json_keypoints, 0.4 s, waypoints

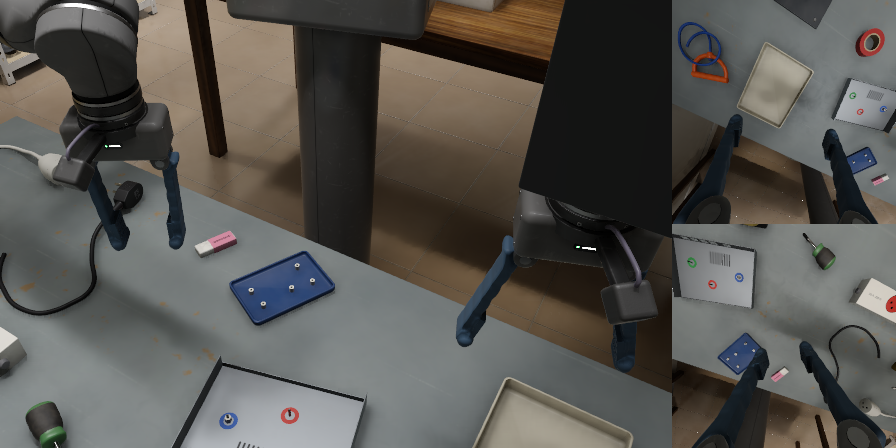R 517 -86 174, -1 0 -100, 30 -95 0, 49. L 577 358 204, 0 0 -100, 7 -100 0, 124. Camera 962 270 655, -72 -20 -67, -27 96 0
{"right": {"points": [518.3, -85.8, 293.6, 506.6, -53.0, 173.7, 527.6, -119.0, 173.5]}, "left": {"points": [576.9, 357.5, 323.9, 582.2, 285.8, 203.8, 571.6, 429.4, 203.9]}}

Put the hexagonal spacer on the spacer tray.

{"right": {"points": [612.9, 23.9, 205.6, 600.1, 35.3, 85.7, 625.7, 12.6, 85.6]}, "left": {"points": [576.9, 357.7, 323.8, 582.2, 285.9, 203.8, 571.7, 429.5, 203.8]}}
